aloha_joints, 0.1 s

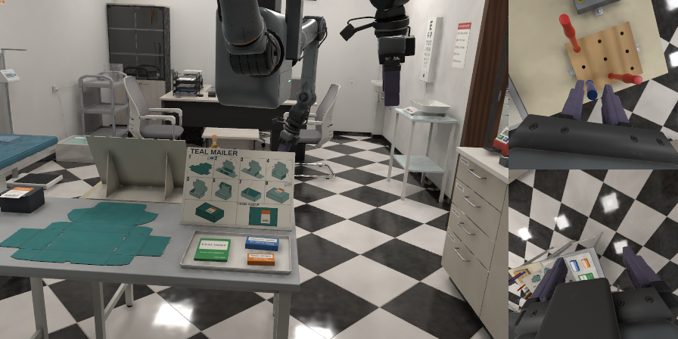R joints 5 126 14 124 -66 42 140, 374 -359 581, 12 19 -97, 2 -98 -19, 94. L joints -27 112 -62 119 -20 -12 84, -4 576 178, -33 12 -94, 34 94 0, 31. Torso joints 622. Base. Camera 306 -1358 681, -21 94 -28, 97 23 4
[-0.463, 1.961, -1.091, 2.073, -0.342, -0.202, 1.466, 0.33, 0.081, 2.191, 0.239, 2.158, -1.151, 0.734, 2.440, 1.00, 0.622, 0.000, 0.000, 0.000]

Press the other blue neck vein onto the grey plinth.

[-0.469, 1.903, -1.065, 2.031, -0.370, -0.218, 1.457, 0.33, 0.080, 2.191, 0.239, 2.158, -1.150, 0.734, 2.440, 1.00, 0.622, 0.000, 0.000, 0.000]
